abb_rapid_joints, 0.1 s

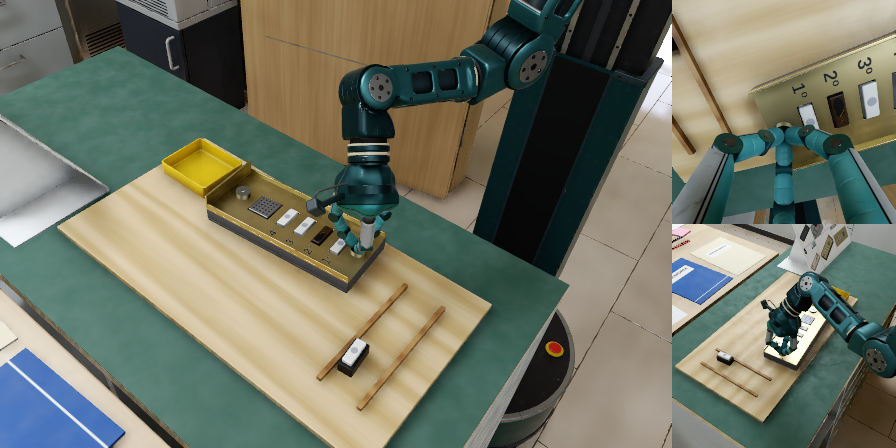R joints 24 15 82 37 -81 111, 485 -111 920, 1 -2 -100, -72 -70 0, 2, tips 0 -9 151, 9 5 151, -8 5 151. Torso joints 835. Base. Camera 1028 234 1591, -58 -42 -70, -62 79 4
MoveAbsJ [23.8,15.3,82.1,36.5,-81.3,111.1], vmax, fine, tool0;
g_MoveTo 2.4;
Set_thumb [0.0,-9.4,151.2];
Set_index [8.5,4.9,151.4];
Set_middle [-8.0,4.6,151.2];
Set_torso [835.5];
Set_base [0.0,0.0,0.0];

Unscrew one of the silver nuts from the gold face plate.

MoveAbsJ [24.9,21.0,71.9,39.7,-94.3,89.3], vmax, fine, tool0;
g_MoveTo 7.3;
Set_thumb [0.0,-11.7,152.7];
Set_index [10.4,6.5,153.1];
Set_middle [-9.9,6.0,152.6];
Set_torso [834.2];
